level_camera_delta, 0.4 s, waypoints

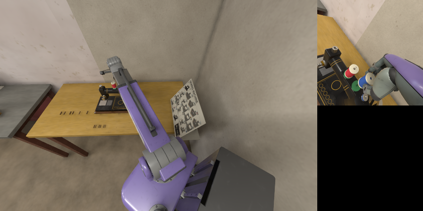R -306 564 688, 0 100 1, -37 -1 93, 22, tips 14 29 122, 24 65 123, 6 66 123, -8 29 64, -17 31 57. Base. Head -55 52. Camera 1669, 0 79 61, 100 0 0

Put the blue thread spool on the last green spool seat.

R500537500500500500485t502515495i498492498m500494498r500500499l501499501 B500500500
